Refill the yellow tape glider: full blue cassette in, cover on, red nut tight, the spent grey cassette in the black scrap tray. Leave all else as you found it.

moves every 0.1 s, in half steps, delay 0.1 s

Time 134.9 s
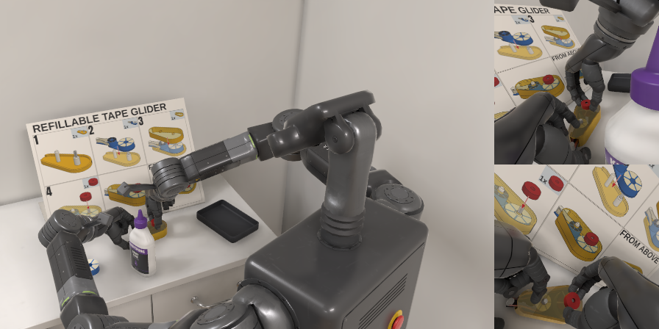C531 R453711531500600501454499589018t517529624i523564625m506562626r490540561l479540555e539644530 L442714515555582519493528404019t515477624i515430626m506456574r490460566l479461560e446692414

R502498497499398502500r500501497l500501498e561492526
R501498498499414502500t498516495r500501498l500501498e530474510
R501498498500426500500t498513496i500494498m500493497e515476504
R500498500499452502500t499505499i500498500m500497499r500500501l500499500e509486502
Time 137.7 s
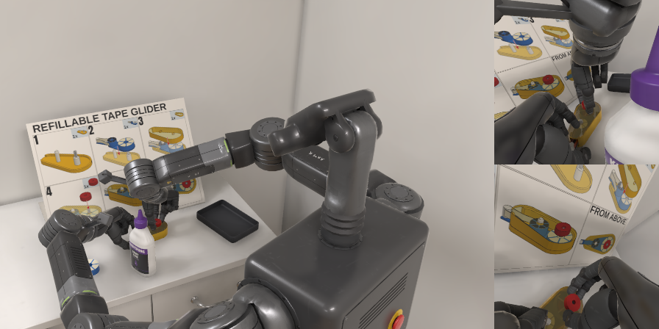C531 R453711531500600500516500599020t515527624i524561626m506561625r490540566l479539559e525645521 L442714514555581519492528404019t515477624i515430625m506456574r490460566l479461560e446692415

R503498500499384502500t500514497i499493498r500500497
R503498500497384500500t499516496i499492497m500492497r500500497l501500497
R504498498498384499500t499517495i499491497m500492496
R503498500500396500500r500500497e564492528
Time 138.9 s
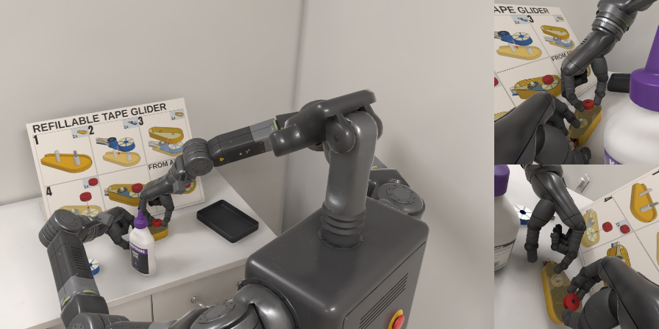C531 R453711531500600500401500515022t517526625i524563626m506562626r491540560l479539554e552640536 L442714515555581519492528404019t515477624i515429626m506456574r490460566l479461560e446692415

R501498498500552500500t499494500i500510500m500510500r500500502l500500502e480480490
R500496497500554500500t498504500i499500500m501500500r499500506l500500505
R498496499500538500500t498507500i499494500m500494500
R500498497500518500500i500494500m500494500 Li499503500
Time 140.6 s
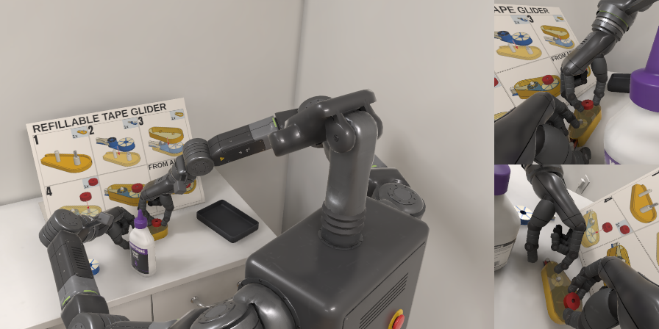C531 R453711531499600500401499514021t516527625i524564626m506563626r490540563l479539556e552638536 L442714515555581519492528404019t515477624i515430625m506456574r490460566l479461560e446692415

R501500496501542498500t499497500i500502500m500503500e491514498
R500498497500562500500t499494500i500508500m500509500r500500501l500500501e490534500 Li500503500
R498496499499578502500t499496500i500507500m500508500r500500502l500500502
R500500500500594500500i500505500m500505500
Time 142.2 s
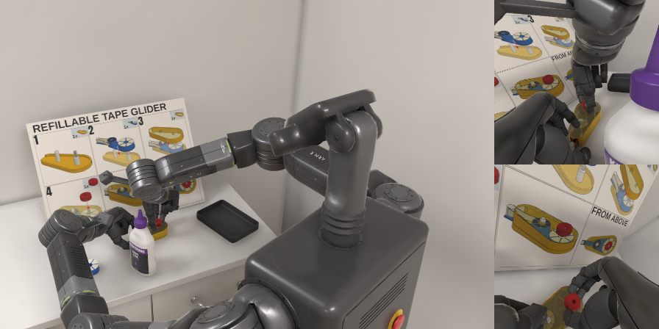C531 R453711531500600500519500598021t515526624i524562626m506562626r490540566l479539559e525646520 L442714515555581519493528404019t515477624i515430625m506456574r490460566l479461560e446692415

Rt500507499i499498499m500496498
R501498498500484500500t501513497i499496498m500493497r500500497l500500498
R500498500500442500500t501512498m500494498 Li499503500
R500498500500406500500t501512497i499495498m500494498r500500497l501500497
R503498500500390500500r500500497l501501497
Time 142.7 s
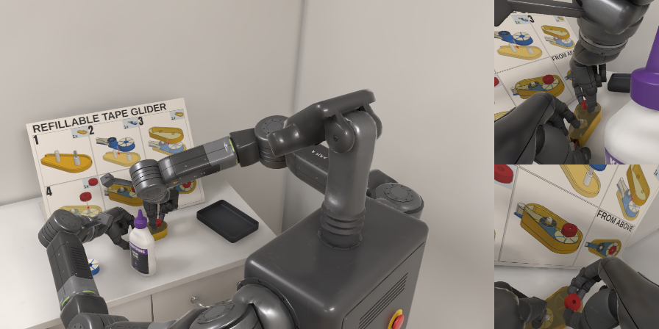C531 R453711531500600500502500600019t516528624i524561625m506561625r490540564l479539558e528644523 L442714514555581519493528404019t515477624i515430625m506456574r490460566l479461560e446692415

R504498498500388500500t500513497i498494498m500493498r500500497
R503498500500386500500t500514496i498492498m500492497r500500497l500500498
R503498500499392502500t500516495i498491497r500500497l500500498
R503498500497404500500i499491497m499491496l500500498e553500522
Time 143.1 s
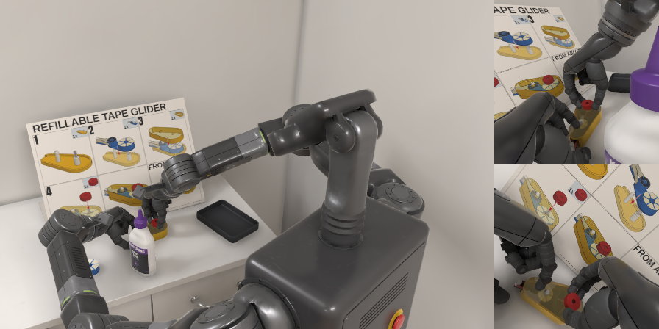C531 R453711531501600501430500571019t516528624i524562625m506561626r490540561l479540555e544642533 L442714515555581519493528404018t515477624i515431626m506456574r490460566l479461560e446692414

R503500500497416500500r500501497l500501498 Li499502499
R502498501499436502500t500509498i499495499m500495498r500500499l500500499e518494506
R500498503500464503500t500501500i499500500m501500500r500500501l500500501
Rt500499500i499501500m501501500 Li499502500
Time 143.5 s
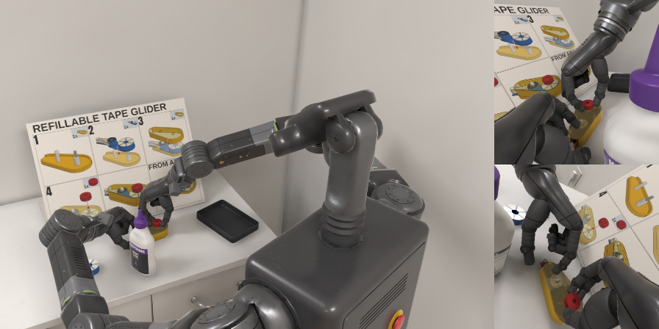C531 R453711530500600500401500515019t517528624i524562626m506561625r491540558l479540552e553641537 L442714515555581519492528404018t515477624i515430625m506456574r490460566l479461560e446692415

R500498500t500498500i500501500m500502500
R501498498498516499500t499498500i500502500m500502500e496504499 Li500502500
R501500498498544499500t499497500i500502500m500503500e491514498
R501500498500566500500t499494500i500509500m500510500r500500502l500500502e484514495
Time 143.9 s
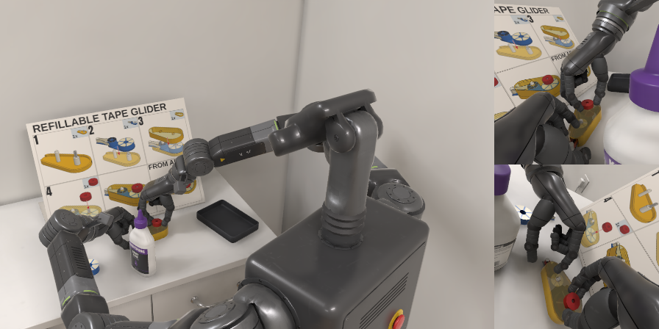C531 R454711531500600500402500521024t517526624i524565626m507564626r491540559l479540554e552642537 L442714515555581519492528404019t515477624i515430625m506456574r490460566l479461560e446692415

R500498497500580500500t499496500i500507500m500508500r500501503l500500503 Li499502500
R498496499501596498500t499498500r500500504l500500503
R497498498501610498500r499501503l500500503
R498498499503616500500r500500502
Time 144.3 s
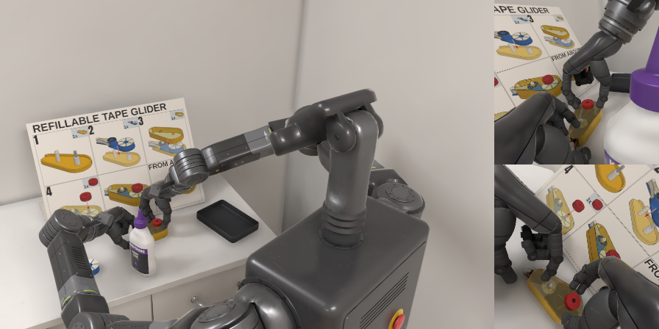C531 R454711531500600499426501567035t516522624i524572626m507572626r491540562l478540556e547643534 L442714515555582519492528404019t515477624i515430625m506456574r490460566l479461560e446692415

R500498497503616500500r500500502l500500502
R501498498501618498500r500500502
R502498497501600498500t500504500i500494499m500494499l501499501
R501498496500558497500i500493499
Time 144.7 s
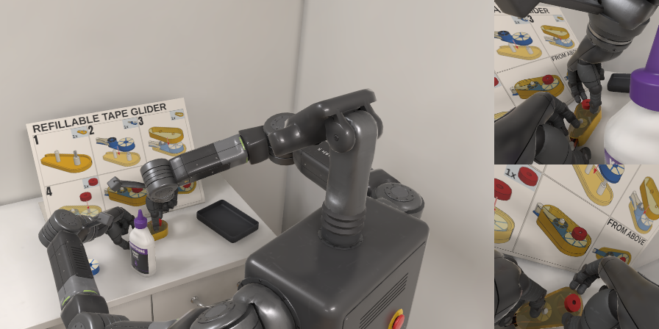C531 R453711531500600500509500600035t515522624i524572626m507572626r490540565l478540559e525646521 L442714515555581519492528404019t515477624i515429626m506456574r490460566l479461560e446692415

R502500497498520499500t500504500
R503498500t500504500i500496500m500495500 Li499503499
Ri500496500m500496500
Rt500504500m500496500
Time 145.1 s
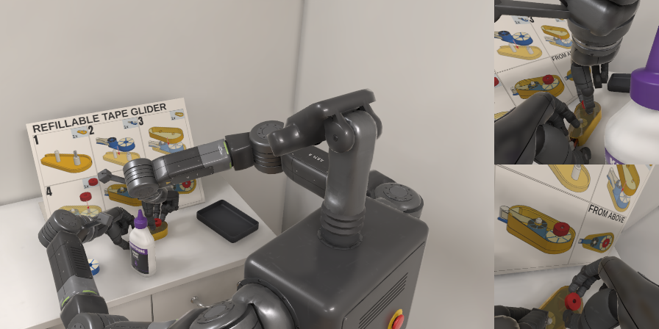C531 R453711531500600500525500597023t515527624i524564625m507565625r490540566l479539559e523647519 L442714515555581519492528404019t515477624i515429625m506456574r490460566l479461560e446692415

Rt500499500i500496500m500495500
Rt500502500i500499500m500499500 Li500504500
Rt500508498i499497499m499497499r500500499l500500499
R501500498500482500500t501516496i499495498m499495497r500500497l500500497
R500500500500440500500t501518495i499493498m499493497
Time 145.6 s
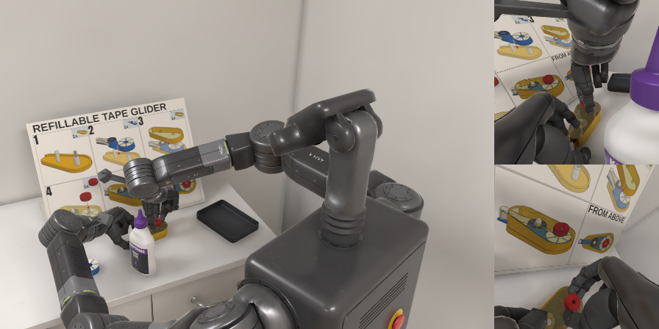C531 R453711531500600500525500597021t515527625i524562625m506563625r490540566l479539559e523647519 L442714515555581519493528404019t515477624i515430625m506456574r490460566l479461560e446692415

R502498501500404500500m500493497r500500497
R504498501500388500500t501516495i499491497m500492497r500500497l501501498
R504498501500382500500l501501498
R503498500499382502500r500500497l501501498
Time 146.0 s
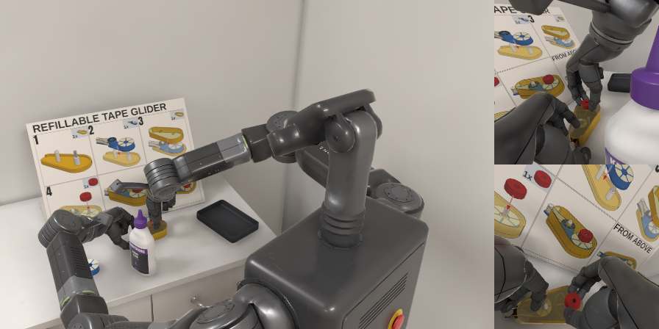C531 R453711531501600500468500595018t516530624i524563625m506562625r490540562l479539556e535644528 L442714514555581519493528404019t515477624i515430626m506456574r490460566l479461560e446692414

R503498500499388502500r500500497l500500498
R503498500499406502500e550484520 Li499503499
R503500500499418502500t500516495r500501497l500500498e528472509
R500498500499432502500t500510497i499494498m500495498r500501499e515480504
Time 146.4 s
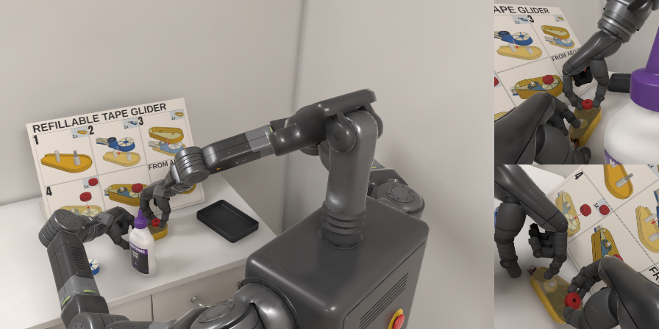C531 R453711531501600500408500538018t516530624i524562625m506562625r490540559l479540553e551640536 L442714515555581519493528404018t515477624i515430625m506456574r490460566l479461560e446692415

R500498500499460502500t500502500i500499500m500499500r500500501l500500501
R500498500500486500500t500499500i500501500m500501500
R502498501500498500500t500499500i500502500m500502500
R501498498500510500500t500499500i500502500m500502500 Li499502500
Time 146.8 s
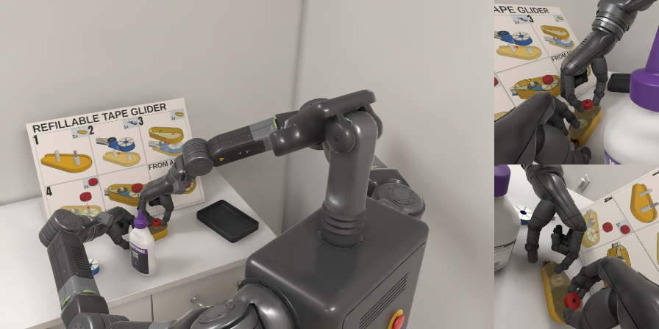C531 R453711531500600500401500514021t516528624i524564625m506563625r491540559l479540554e552640536 L442714515555581519492528404018t515477624i515430625m506456574r490460566l479461560e446692415

R501500498500538500500t500498500i500502500m500502500e496508499
R501498498500562500500t499494500i500507500m500507500r500500502l501500501e485514496
R500498497502576501500t499495500l501499502
R498496499502592501500t499496500i499505500l501498503
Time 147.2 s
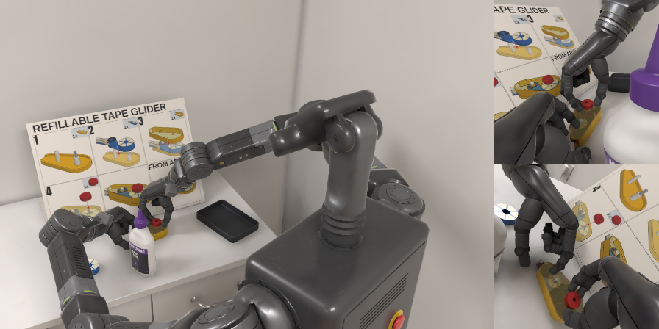C531 R454711531500600500407500537026t516526624i524567625m506566625r491540560l479540554e551641536 L442714515555581519492528404019t515477624i515430625m506456574r490460566l479461560e446692415

R498498499500606500500r500500502 Li499502500
R498498499500614500500l500500502
R500498497501618498500r500500502l500500501
R500498497501618498500r499500502l500500501
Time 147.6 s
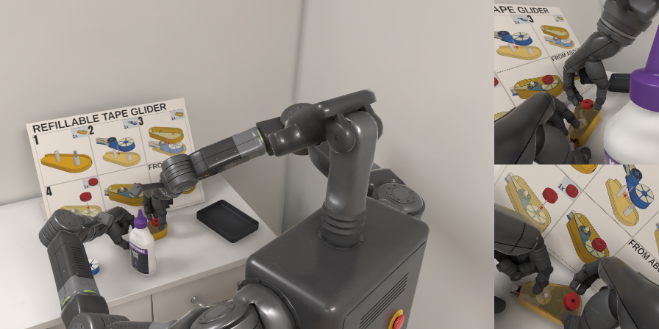C531 R453711531499600500454500589035t515522624i524572625m506571625r491540562l479538557e539641530 L442714515555582519492528404019t515477624i515430625m506456574r490460566l479461560e446692415

R501500496501604498500t500503500i500497500m500497500r499500503l500501502
R501500496501566498500t500505500i500495500m500495500l500501502 Li500503500
hold
R503498500t500504500i500495500m500495500r500500501
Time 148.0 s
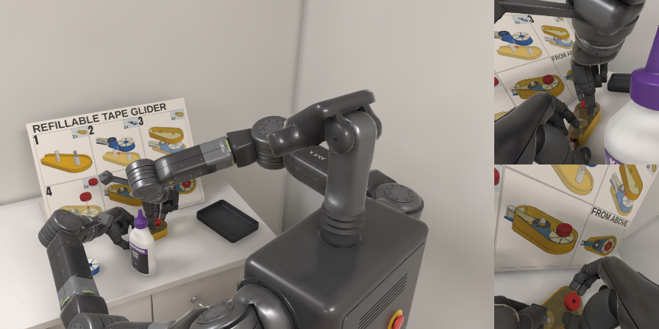C531 R453711531500600501522499598030t515524624i523569625m506569625r490540565l479539559e524645519 L442714514555581519492528404019t515477624i515429625m506456574r490460566l479461560e446692415

R503498502500500500500t500504500i500495500m500495500
Ri500495500m500495500
Rt499499500i500495500m500495500
R501498498t500501500i500499500m501500500
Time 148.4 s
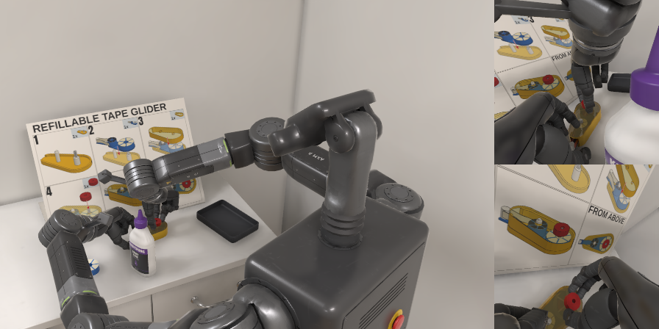C531 R453711531500600501524499597021t515527625i524563626m506562626r490540566l479539559e523645519 L442714514555581519493528404019t515477624i515429626m506456574r490460566l479461560e446692415

Rt500508498i500497499m500497499r500500499l500500499
R501500498500490500500t501515496i499495498m500495497r500500497l500500497
R501500498500450500500t501519494i499492497m499492496l501500497
R502498501500408500500t501517495r500500497
R503498500500388500500i499491497m500492497r500500497l501501497
